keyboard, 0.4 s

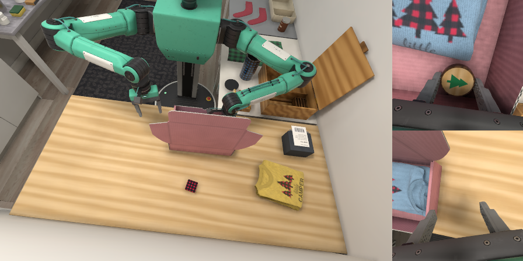R -156 702 447, 11 97 -22, -97 6 -23, 77. L 204 863 482, 0 100 1, 12 0 99, 58. Base. Camera 888, 6 89 46, 100 -7 0

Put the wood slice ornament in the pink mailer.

L> f3 s1 x5
